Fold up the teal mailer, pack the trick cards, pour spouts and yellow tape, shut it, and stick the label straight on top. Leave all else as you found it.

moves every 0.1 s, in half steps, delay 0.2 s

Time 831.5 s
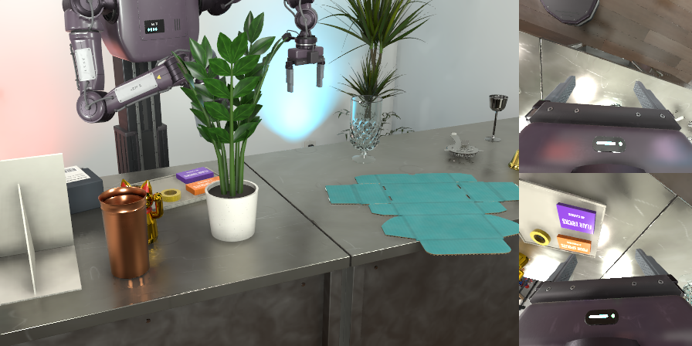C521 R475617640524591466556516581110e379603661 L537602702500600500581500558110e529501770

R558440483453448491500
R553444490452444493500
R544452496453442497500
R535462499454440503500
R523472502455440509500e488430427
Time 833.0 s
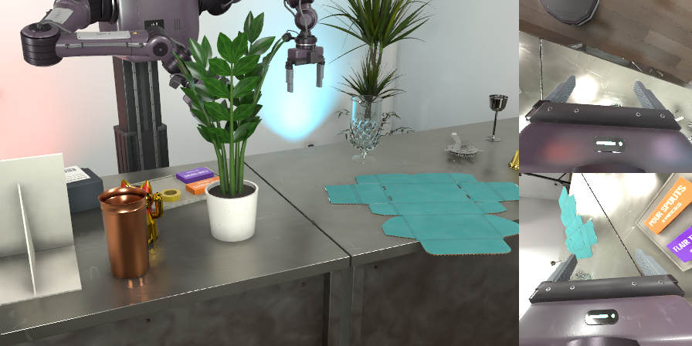C521 R476606620561572468427567512110e361544612 L537602702500600500581500558110e529501770

R376504447501492538500e449438510
R376500457505496536500e452448513
R378496469508500533500e454458517
R384490478512502530500e461466518
R391488486515504526500e461472520
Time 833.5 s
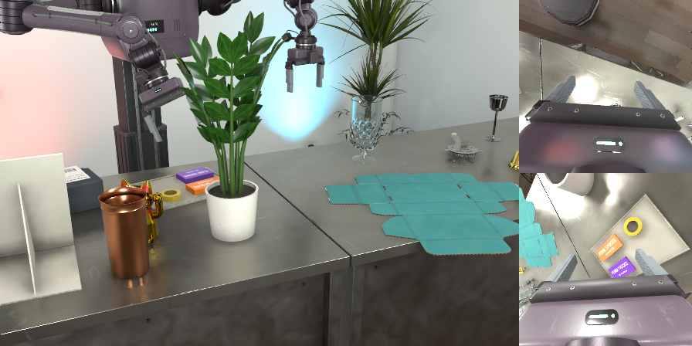C521 R443608606534590473407537504110e345528616 L537602702500600500581500558110e529501770

R402488497514506522500e465472521
R413488505516506517500e467480521
R425486511515508515500e473486517
R436488515515508513500e478492512
R446490515514506509500e480494514
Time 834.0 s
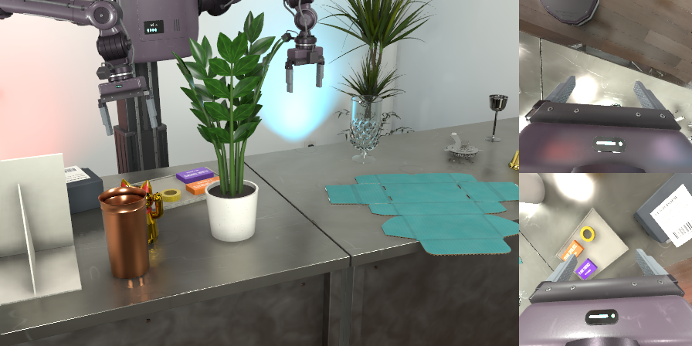C521 R415605603514598486402515512110e333522622 L537602702500600500581500558110e529501770

R456490515513504506500e484494513
R466492515511504506500e489500506
R476494513507502505500e494496503
R483498509505502503500
R491496506
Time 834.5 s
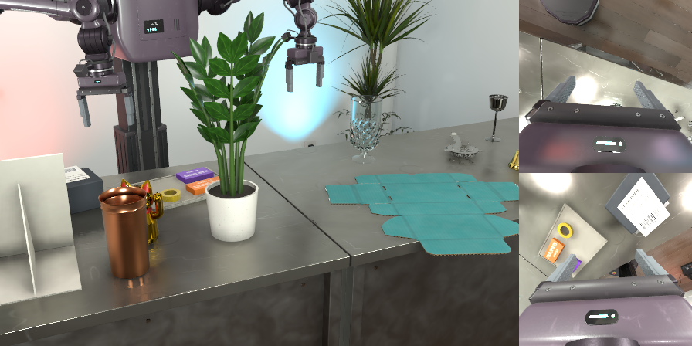C521 R403602607506600497402506518110e328522626 L537602702500600500581500558110e529501770

hold
hold
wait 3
R496498503
hold
hold
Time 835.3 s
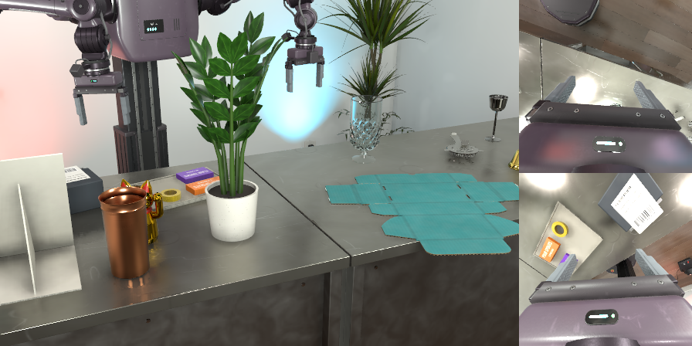C521 R401602608505600499402505519110e327522626 L537602702500600500581500558110e529501770

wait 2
L501498504
L505498505498498500500
L507496507496496501500
L510496508494494501500
L510498510493494503500e497510517
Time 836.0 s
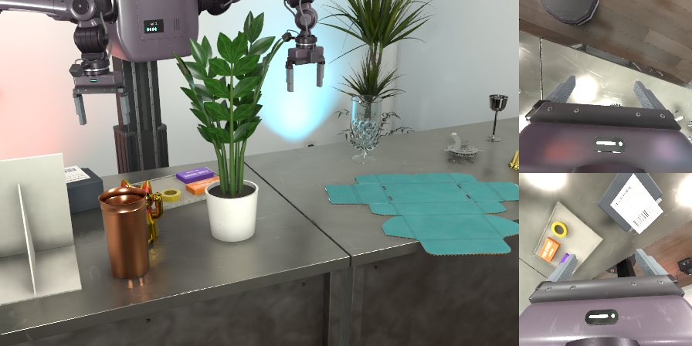C521 R401602608505600499402505519110e327522626 L538602702499600499581501559110e529502772

L512498510493494503500e496508521
L512498510491494504500e497514525
L510498508489494506500e498522531
L509500506487492509500e496526533
L507504505485492509500e496532531
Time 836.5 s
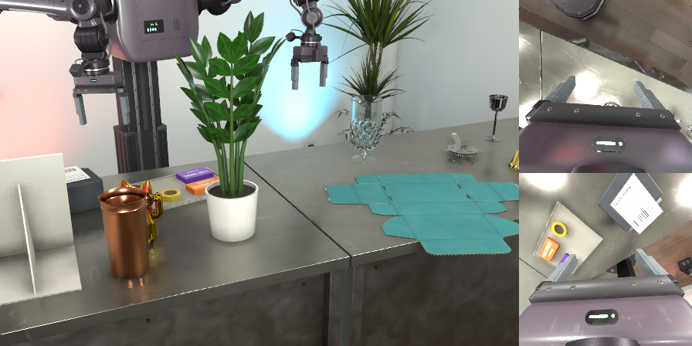C521 R401602608505600499402505519110e327522626 L542601704496600491577509563110e528507780

L502506500483494509500
L497508494483496509500
L491510487482498512500
L486512480480500514500
L478514472478502514500e500556512
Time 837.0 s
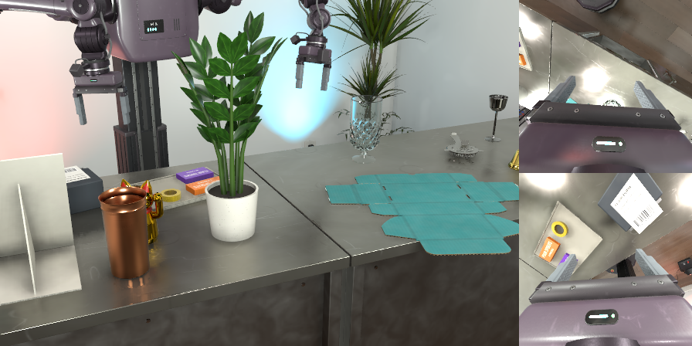C521 R401602608505600499402505519110e327522626 L543603703488596476572525565110e527519789

L470514461476504515500e502568508
R498500502 L462510450476508515500
L453508438476512515500
L446504429476516513500e509578474
L438498420474520513500e511566463
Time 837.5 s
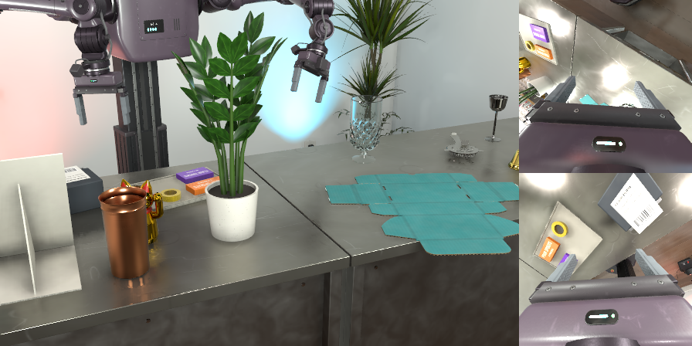C521 R401602608505600499402505519110e327522626 L536607692473586457569548553110e528537790

L430490414474522511500e513566451
L421486409475526509500e514560438
L415478408475530507500e516548426
L409470410476532503500e517538417
L404466415478534500500e515526411
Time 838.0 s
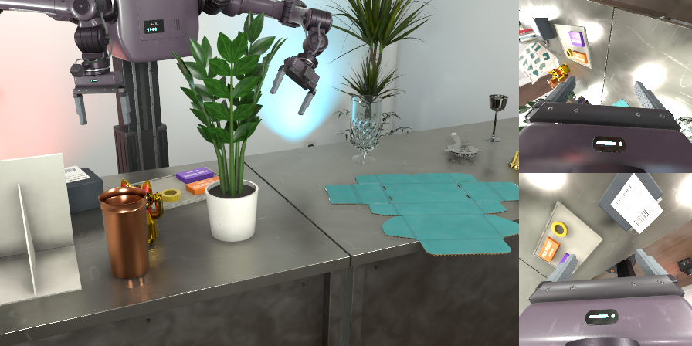C521 R401602608505600499402505519110e327522626 L517605668453570447572566524110e532553775

L401462421479538498500e514514404
L399462430480540494500e511500400
L398462438482540489500e507488399
L400464448481538487500e503478402
L406468459485538485500e498470405
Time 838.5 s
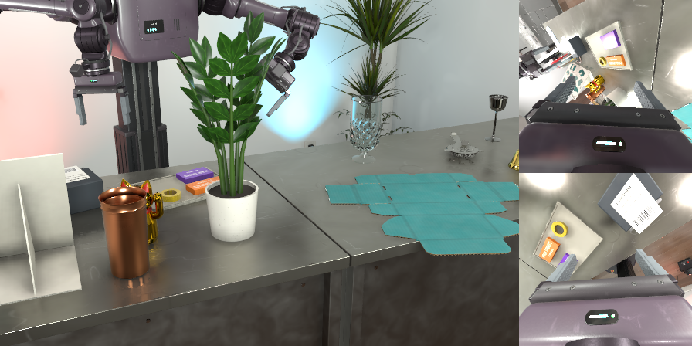C521 R401602608505600499402505519110e327522626 L490596645436562454575565484110e535555749

L412472468486538480500e494458405
L422478474486536478500e491446412
L433484480487534476500e486442417
L443488489491534473500e479438423
L454494493490532471500e475434434
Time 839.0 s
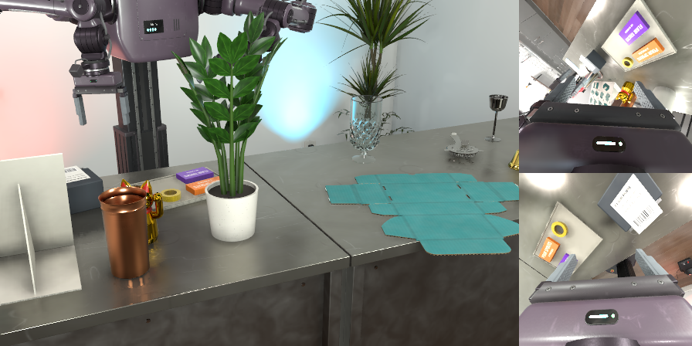C521 R401602608505600499402505519110e327523626 L466589634434568469572547449110e533543726

L464498495491528473500e473438444
L475500497493526473500e472442448
L483502497495522473500e469442453
L491504498495520473500e468440461
L498502498495518474500e467444468
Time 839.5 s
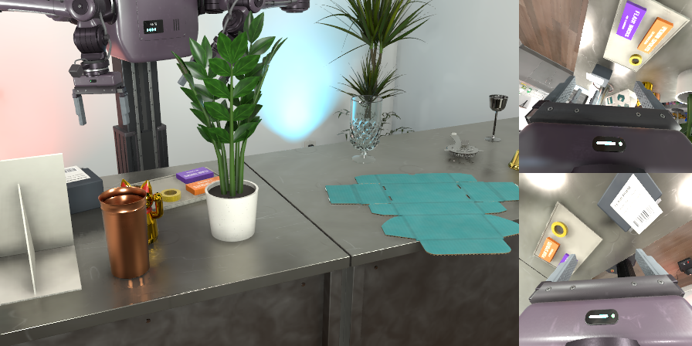C521 R401602608505600499402505519110e327522626 L455588631447582481563524426110e526526710

L504500497495516476500
L508500498496514478500e469456477
L510502500496510480500e472458483
L510500498497508482500e475468485
L508500498497508486500e479476488
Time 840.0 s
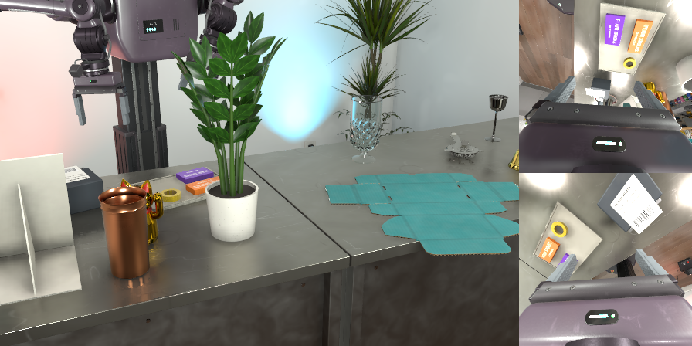C521 R401602608505600499402505519110e327522626 L456589629464592484555507416110e519512704

L508498500498506490500e484482491
L506498501499502494500e489488494
L505498503499500496500
hold
hold
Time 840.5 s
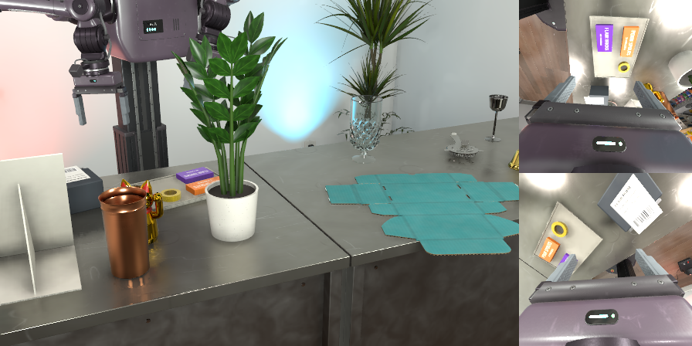C521 R401602608505600499402505519110e327522626 L458590628473595484551500414110e515508702

hold
hold
hold
L499498506
hold
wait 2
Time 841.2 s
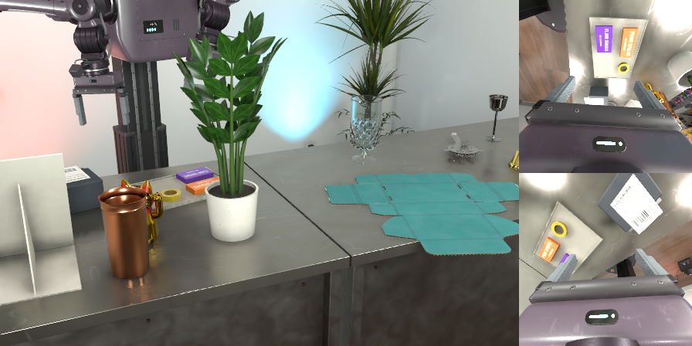C521 R401602608505600499402505519110e327522626 L458589629473595484551500414110e515508703

B500502500
B502508499
B504515498
B505521497
B506528497
R503496506500500500500 B508535496
